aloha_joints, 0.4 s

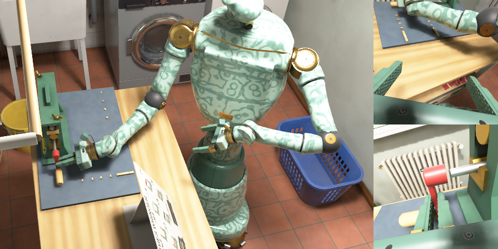R joints 21 11 16 65 -55 -46 -89, 538 -570 70, 52 -82 -26, -84 -54 0, 8. L joints 62 35 -90 122 73 -35 3, 313 -64 183, 0 -85 -53, -100 -1 1, 110. Torso joints 437. Base. Camera 1549 125 1532, -69 -14 -71, -29 95 9
[1.085, 0.616, -1.574, 2.123, 1.272, -0.606, 0.060, 1.00, 0.367, 0.186, 0.271, 1.139, -0.962, -0.808, -1.547, 0.08, 0.437, 0.000, 0.000, 0.000]

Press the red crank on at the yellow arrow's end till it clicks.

[1.084, 0.616, -1.574, 2.124, 1.272, -0.607, 0.060, 1.00, 0.357, 0.188, 0.266, 1.142, -0.985, -0.808, -1.525, 0.00, 0.437, 0.000, 0.000, 0.000]
